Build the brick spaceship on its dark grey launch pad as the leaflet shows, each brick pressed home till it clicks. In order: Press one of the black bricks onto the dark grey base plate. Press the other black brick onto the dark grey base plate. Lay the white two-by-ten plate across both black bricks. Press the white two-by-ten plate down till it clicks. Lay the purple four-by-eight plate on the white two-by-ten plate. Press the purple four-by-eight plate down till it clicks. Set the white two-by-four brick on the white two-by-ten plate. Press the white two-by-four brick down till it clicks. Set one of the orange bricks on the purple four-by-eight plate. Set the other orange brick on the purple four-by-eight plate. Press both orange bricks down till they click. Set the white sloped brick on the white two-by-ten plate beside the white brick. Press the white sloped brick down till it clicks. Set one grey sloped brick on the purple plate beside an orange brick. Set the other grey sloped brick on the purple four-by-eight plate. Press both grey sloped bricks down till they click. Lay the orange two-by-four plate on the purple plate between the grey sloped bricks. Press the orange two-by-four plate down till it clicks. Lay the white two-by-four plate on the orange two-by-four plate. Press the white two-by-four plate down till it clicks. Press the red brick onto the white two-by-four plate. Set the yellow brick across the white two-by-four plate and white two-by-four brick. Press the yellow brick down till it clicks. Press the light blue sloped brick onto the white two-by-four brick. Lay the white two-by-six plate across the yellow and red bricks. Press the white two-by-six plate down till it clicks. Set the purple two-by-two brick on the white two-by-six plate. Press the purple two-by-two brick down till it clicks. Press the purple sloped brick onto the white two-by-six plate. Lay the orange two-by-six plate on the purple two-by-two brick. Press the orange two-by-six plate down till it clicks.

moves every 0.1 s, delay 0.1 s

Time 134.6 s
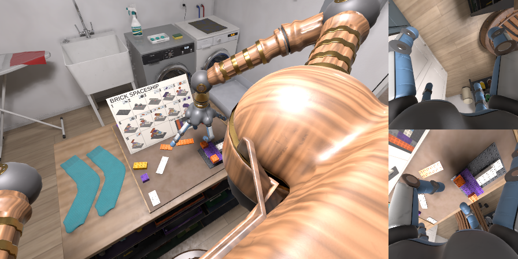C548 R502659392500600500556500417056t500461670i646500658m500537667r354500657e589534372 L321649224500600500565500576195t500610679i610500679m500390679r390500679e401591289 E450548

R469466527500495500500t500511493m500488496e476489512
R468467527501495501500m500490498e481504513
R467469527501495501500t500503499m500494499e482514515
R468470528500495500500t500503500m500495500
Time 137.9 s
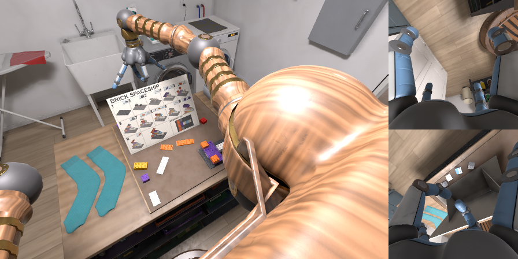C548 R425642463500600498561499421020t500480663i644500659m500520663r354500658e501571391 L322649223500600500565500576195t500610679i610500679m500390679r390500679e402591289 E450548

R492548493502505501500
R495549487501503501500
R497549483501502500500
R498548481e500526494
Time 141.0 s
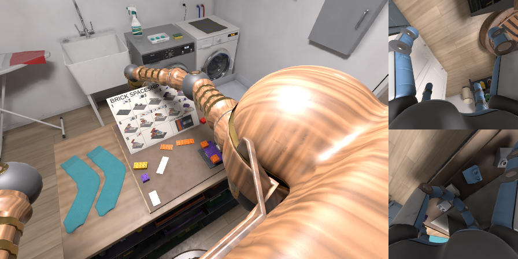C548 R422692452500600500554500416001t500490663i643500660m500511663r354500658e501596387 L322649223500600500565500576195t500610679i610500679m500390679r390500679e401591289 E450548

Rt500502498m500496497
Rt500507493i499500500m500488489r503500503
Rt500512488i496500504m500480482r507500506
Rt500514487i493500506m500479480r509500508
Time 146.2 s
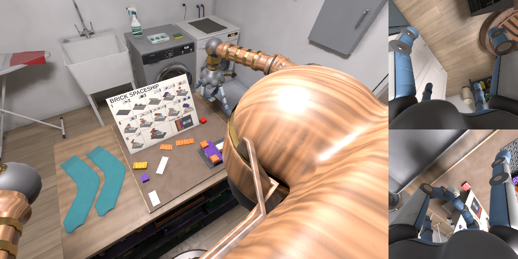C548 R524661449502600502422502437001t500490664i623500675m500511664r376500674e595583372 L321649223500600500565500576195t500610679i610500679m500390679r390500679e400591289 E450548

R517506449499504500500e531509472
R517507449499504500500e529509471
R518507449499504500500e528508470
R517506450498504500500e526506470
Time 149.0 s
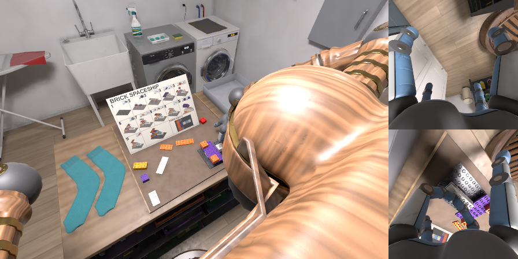C548 R543683393501600501413501451001t500490664i623500675m500511664r376500674e612545354 L321649224500600500565500576195t500610679i610500679m500390679r390500679e400591289 E450548

hold
R500500499
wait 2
R500499499t500507494i503500498m500488490r497500499
R500498499t500501500i501500500m500499500r499500500
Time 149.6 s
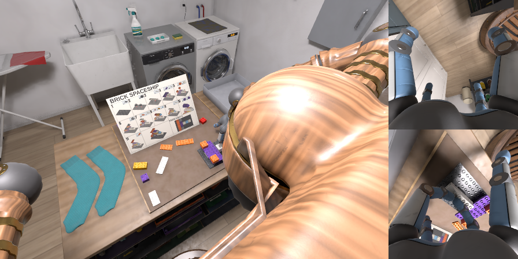C548 R543684393501600501413501451001t500491663i623500675m500511664r376500674e612546354 L321649224500600500565500576195t500610679i610500679m500390679r390500679e400591289 E450548

Rt500499500m500501500
Rt500498500i501500499m500502500r502500502
Rt500497500m500503500r503500502
Rt500494500i509500494m500506500r493500495
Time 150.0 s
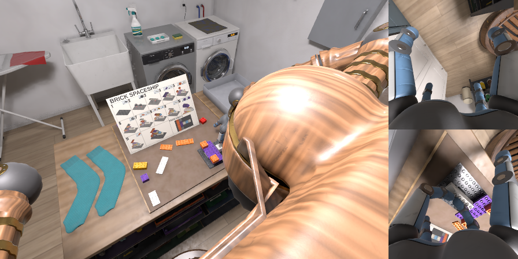C548 R543684393501600501413501451003t500489664i623500675m500512664r375500674e612546354 L321649224500600500565500576195t500610679i610500679m500390679r390500679e400591289 E450548

Ri515500490m500505499r486500491
Rt500496499i517500488m500503499r488500492
Ri512500491r484500488
R500498498i508500493r490500492
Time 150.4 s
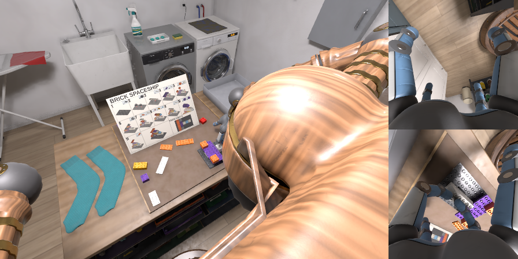C548 R543684393501600501413501451014t500483663i639500664m500517663r366500667e612546354 L321649224500600500565500576195t500610679i610500679m500390679r390500679e400591289 E450548

R500493498i505500495r491500492
R500488498500499500500t500503500i504500496m500497500
R500488498500494500500t500505500m500495500e497488500
R501490499500488500500t500505500m500495500r498500498
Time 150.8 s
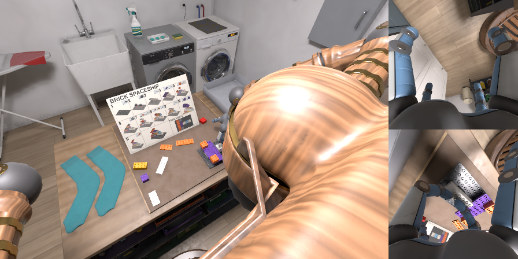C548 R543680393501600501414501449012t500485663i641500662m500516663r356500659e612542353 L321649224500600500565500576195t500610679i610500679m500390679r390500679e400591289 E450548

R501491500500481500500t500505500m500495500
R501492499500477501500t500505500m500495500
R501495499500475500500t500505500m500495500
R501498499500474500500t500501499m500498498
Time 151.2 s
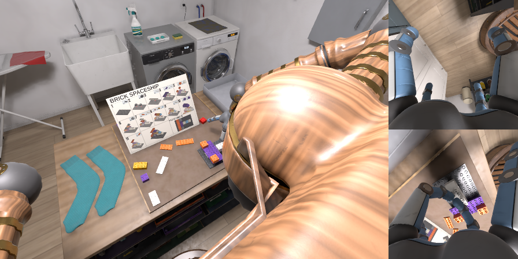C548 R543677393500600501433501426000t500491663i641500662m500510663r354500657e611538353 L321649224500600500565500576195t500610679i610500679m500390679r390500679e400591289 E450548

R501502499500475500500t500505496i502500498m500491493r504500504e494498506
R501506500500477500500t500502498i495500504m500495497r508500506
R501508500500482500500i496500503m500497498r508500506
R501508499500487500500r508500506
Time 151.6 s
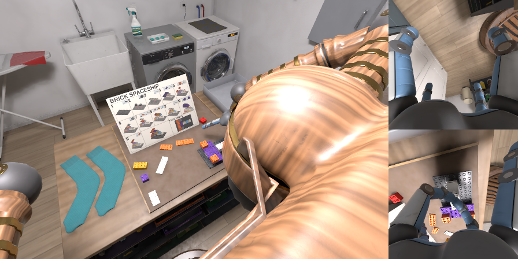C548 R543679394500600500465500407000t500492662i637500665m500508662r360500662e610538354 L321649224500600500565500576195t500610679i610500679m500390679r390500679e400591289 E450548

R501508498500493500500i502500498m500497498r506500505
R500508498r505500504
R500507499i505500496r504500503
R500506499t500501499m500497498
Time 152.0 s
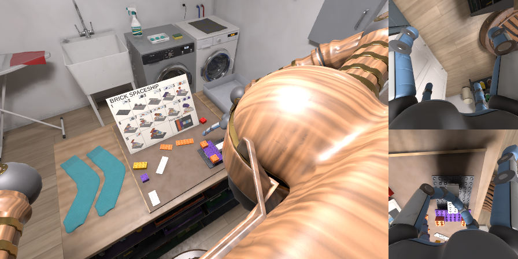C548 R544683394500600500473500404000t500492662i632500669m500508663r367500668e610541356 L321649224500600500565500576195t500610679i610500679m500390679r390500679e400591289 E450548

R500505499
R500506499t500503498i506500496m500494497
R500507499t500509494i504500497m500487490r501500500
R501506499t500513490i501500499m500480484r504500502
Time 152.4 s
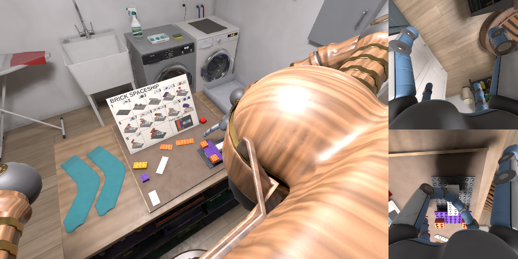C548 R544685394500600500473500404000t500492661i635500667m500507661r368500669e610543357 L321649224500600500565500576195t500610679i610500679m500390679r390500679e400591290 E450548

R501506499i496500503r507500504
Ri493500505r508500505
Rr509500505
Ri497500502r508500504
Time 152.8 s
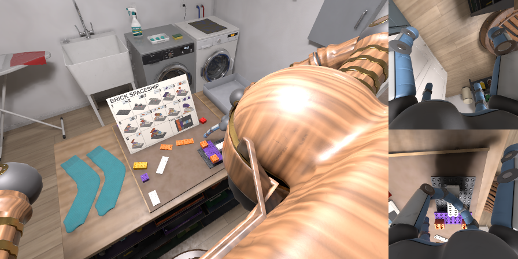C548 R544685394500600500473500404000t500494660i632500669m500506660r376500673e610543357 L321649224500600500565500576195t500610679i610500679m500390679r390500679e400591290 E450548

R501504499i498500501r506500503
R501499499i498500501r504500502
R500493499m500482486
R500487503500501500500t500506494i504500497m500489490r494500497
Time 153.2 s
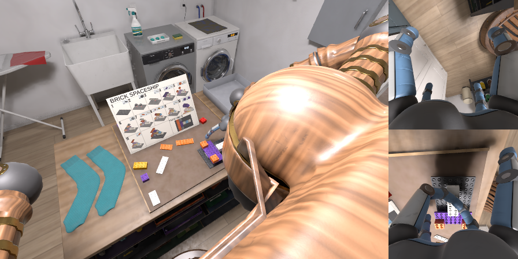C548 R544684394500600500473500404000t500493661i628500671m500506661r383500677e610542356 L321649224500600500565500576195t500610679i610500679m500390679r390500679e400591289 E450548

R500482510500502500500t500496499i512500491m500502498r483500490e494487502
R498482523500505500500t500488501i517500487m500512501r478500486
R496483537500508500500t500488502m500513503r481500487
R496484546500509501500t500492502r487500491
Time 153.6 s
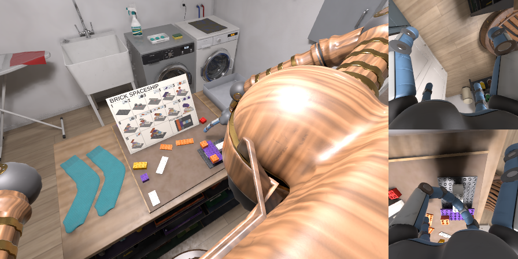C548 R543677402500600500468500405007t500485661i641500662m500512660r365500666e607538358 L321649224500600500565500576195t500610679i610500679m500390679r390500679e400591289 E450548

R495484549500509501500i503500497r492500494e486504516
R495484549500509500500r496500496e482503519
R492483549501509500500i501500499r498500498
R488484548501508500500
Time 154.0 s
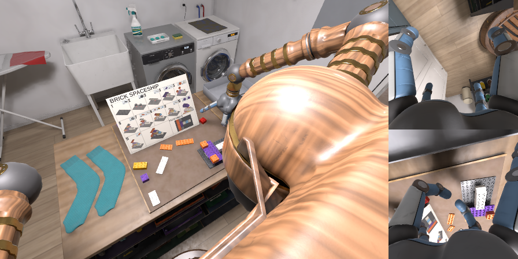C548 R541671424499600499454499411019t500480663i646500658m500519663r355500659e601540364 L321649224500600500565500576195t500610679i610500679m500390679r390500679e400591289 E450548

R485486548501507500500e475511524
R481488547501507500500e471510525
R477489546501506500500e468513526
R474490544501505500500e466517526
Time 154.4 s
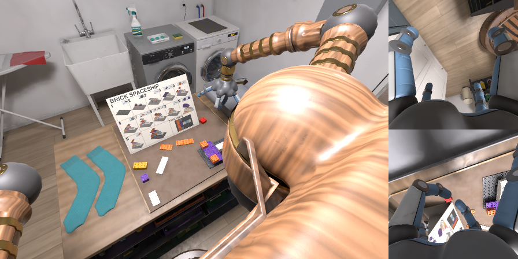C548 R533665446498600500445499417020t500480663i646500657m500520663r354500657e589545375 L321649224500600500565500576195t500610679i610500679m500390679r390500679e400591289 E450548

R474490544501505500500e463516525
R473491543501505500500e459515524
R472491543501505500500e456518523
R471491542502505500500e452521524
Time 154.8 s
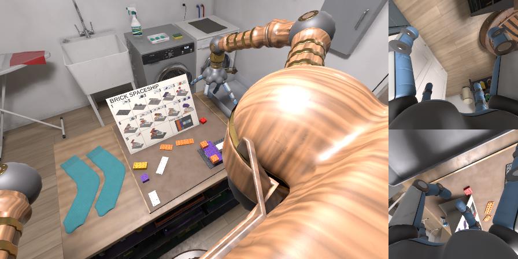C548 R521662466498600499438498421020t500480663i646500657m500520663r354500657e572552385 L321649223500600500565500576195t500610679i610500679m500390679r390500679e400591289 E450548

R470490541502504500500e449521521
R467490538501503500500e443522518
R465490534501503500500e436522517
R459490524502500500500e440518512
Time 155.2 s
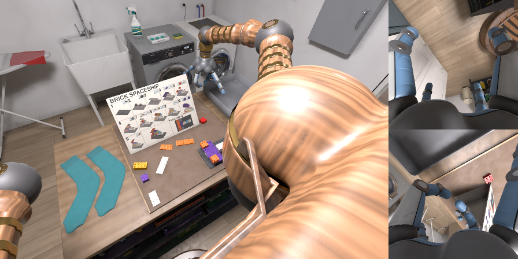C548 R507658484497600499434497425020t500480663i646500657m500520663r354500657e549560393 L322649223500600500565500576195t500610679i610500679m500390679r390500679e400591288 E450548

R454489512502496500500e447514507
R451489500502489500500e455506504
R450493491502482500500
R449501487502478500500
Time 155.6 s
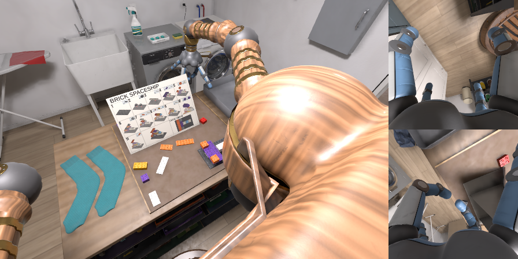C549 R487654489497600500443498418020t500480663i646500657m500520663r354500657e532562395 L322649223500600500565500576195t500610679i610500679m500390679r390500679e401591288 E450548

R450509485502478500500
R453518484501483500500
R457524482501488500500e467517499
R463531479501491501500e476515498
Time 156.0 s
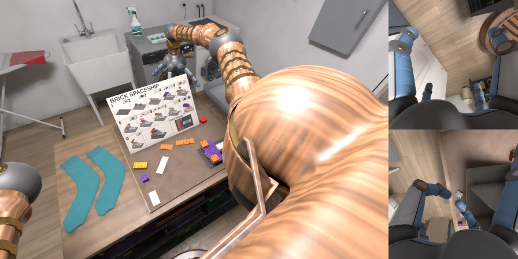C548 R465660483497600500469499405020t500480663i646500657m500520663r354500657e520567395 L322649223500600500565500576195t500610679i610500679m500390679r390500679e401591289 E450548

R471535476501494501500e485518498
R480537471501497501500
R485535469501498501500
R491529472
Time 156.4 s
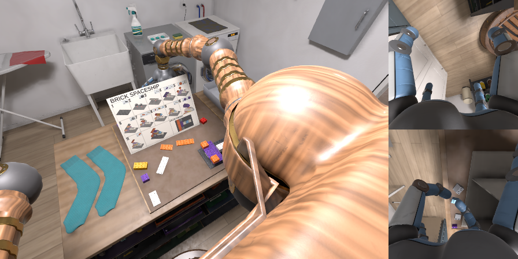C548 R453677472496600501477500403020t500480663i646500657m500520663r354500657e521572395 L322649223500600500565500576195t500610679i610500679m500390679r390500679e401591289 E450548

R494520479500499501500
R497510488
hold
R501499498
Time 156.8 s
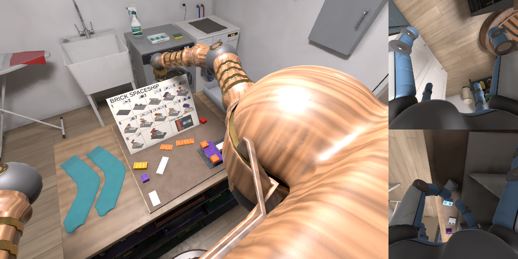C548 R451685465496600501478500402020t500480663i646500657m500520663r354500657e522574395 L322649223500600500565500576195t500610679i610500679m500390679r390500679e401591289 E450548

hold
hold
hold
R500502499500495500500e489506499
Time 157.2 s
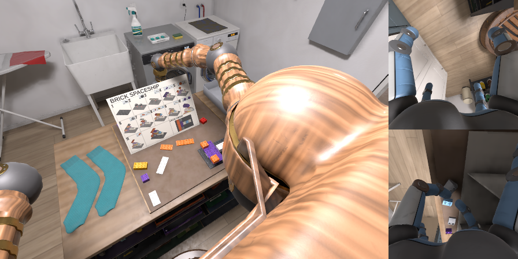C548 R451685465496600501478500402020t500480663i646500657m500520663r354500657e522575395 L322649223500600500565500576195t500610679i610500679m500390679r390500679e401591289 E450548

R499506500500491499500e486510497
R499509500500489499500e485513497
R499510500500489500500
R500511500501493500500
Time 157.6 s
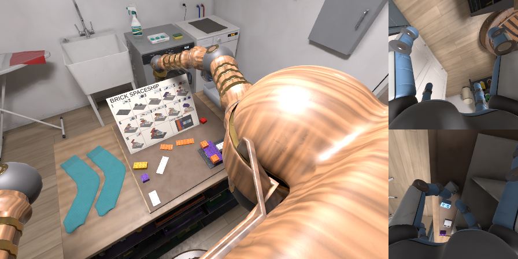C548 R451689466496600500494500400020t500480663i646500657m500520663r354500657e519578394 L322649223500600500565500576195t500610679i610500679m500390679r390500679e401591289 E450548

R501511499501497500500
R501506498
hold
hold
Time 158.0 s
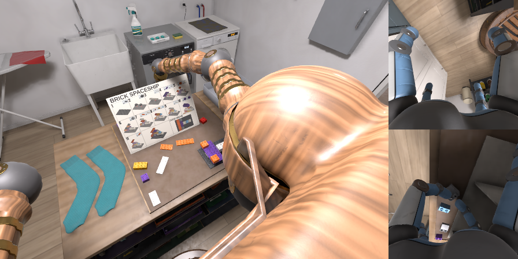C548 R451692466496600500496500400020t500480663i646500657m500520663r354500657e518580394 L322649223500600500565500576195t500610679i610500679m500390679r390500679e401591289 E450548

Rt500503500m500497500
Rt500505500m500495500
Rm500495500
Rt500505500m500494499
Rt500505500m500494499
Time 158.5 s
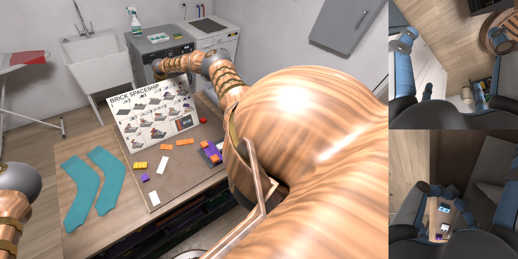C548 R451692466496600500496500400009t500486663i646500657m500514663r354500657e518580394 L322649223500600500565500576195t500610679i610500679m500390679r390500679e401591289 E450548

Rt500505500m500495500
Rt500505500m500495500
Rt500505500m500495500
Rt500504496i497500503m500492494r503500503
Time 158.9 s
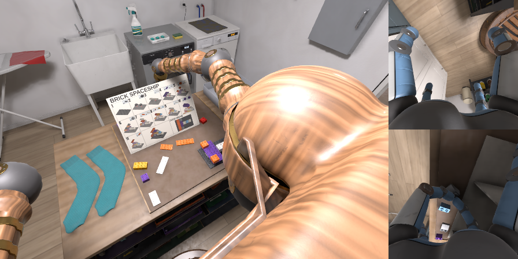C548 R451692466496600500496500400001t500490664i646500657m500511665r354500657e518580394 L322649223500600500565500576195t500610679i610500679m500390679r390500679e401591289 E450548

R500499498t500509490i493500506m500484485r507500506
Rt500513486i493500506m500478478r507500506
Ri492500506m500479480r508500506
Rt500515488i492500506m500478480r508500506
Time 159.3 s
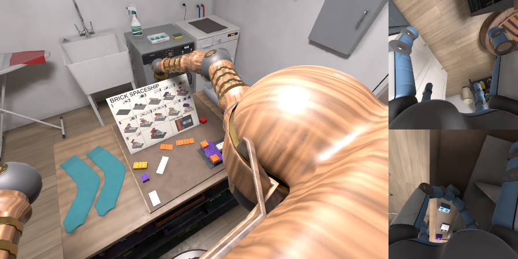C548 R451692466496600500496500400001t500490663i639500663m500510664r361500663e518580394 L322649223500600500565500576195t500610679i610500679m500390679r390500679e401591289 E450548

Ri492500506r508500506
Ri492500505r508500505
Ri492500505r508500505
Ri492500505r508500505
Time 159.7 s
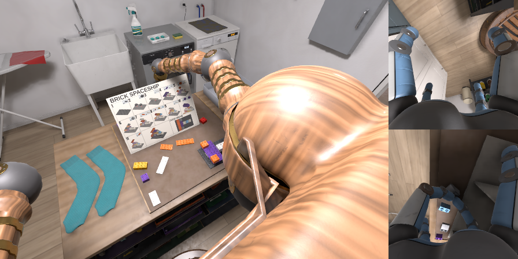C548 R451692466496600500496500400001t500490663i629500670m500510664r371500670e518580394 L322649223500600500565500576195t500610679i610500679m500390679r390500679e401591289 E450548

R501497499i492500505r508500505
R502488501500501500500i493500504r507500504
R505477506500503500500
R510467515500507500500
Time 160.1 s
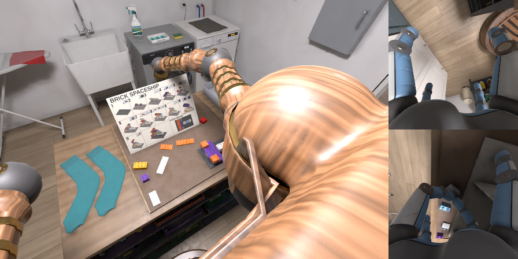C548 R451687468496600500494500400001t500490664i621500675m500510664r379500675e519578394 L322649223500600500565500576195t500610679i610500679m500390679r390500679e401591289 E450548

R516461523500511500500e489489501
R520458526500513500500i498500500m500477479r502500501e488489501
R522456525500513500500e489490501
R527459521499513500500i498500501e495490499
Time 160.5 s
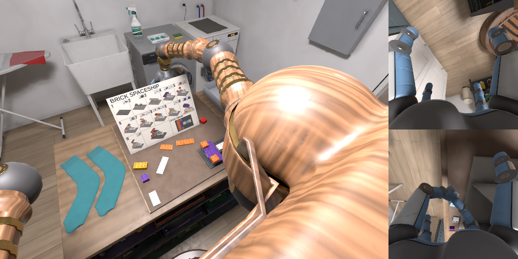C548 R459670479496600501476500403001t500490664i618500676m500510664r381500676e519571395 L322649223500600500565500576195t500610679i610500679m500390679r390500679e401591289 E450548

R533461518500514500500i497500501e502490502
R541469515500514500500e511491501
R547475514500514500500e514493501
R550485512500513500500e516499500
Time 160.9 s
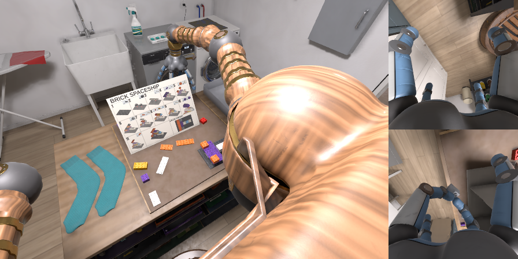C548 R477657488496600501455499410001t500490664i615500677m500510664r381500676e527565395 L322649223500600500565500576195t500610679i610500679m500390679r390500679e401591289 E450548

R552491508500512500500e520499500
R552496500500511500500
R551500490500510499500
R544501478500509499500
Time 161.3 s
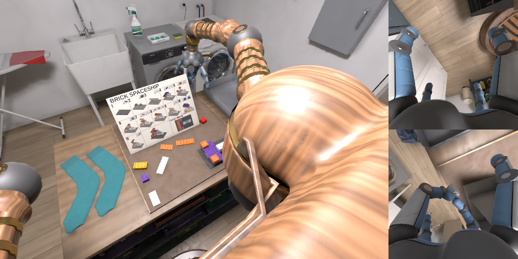C549 R500655489497600502441499420001t500490664i615500677m500510664r381500676e545560394 L322649223500600500565500576195t500610679i610500679m500390679r390500679e401591288 E450548

R535501467500507500500e548481489
R529502459500506500500e546479486
R525502452500506500500e545479483
R520503448499506500500e541481481
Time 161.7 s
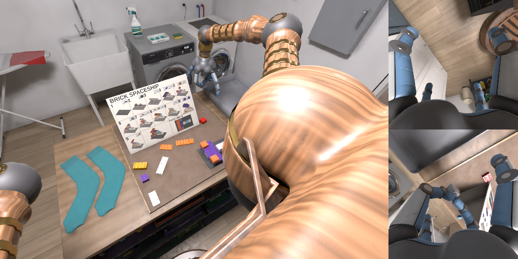C548 R513657472497600503432501426001t500490664i615500677m500510664r381500676e568549386 L322649223500600500565500576195t500610679i610500679m500390679r390500679e400591289 E450548

R517503448499506501500e534481482
R515504447499506501500e529482482
R515504446499506500500e526481481
R513504446499505500500e522483482
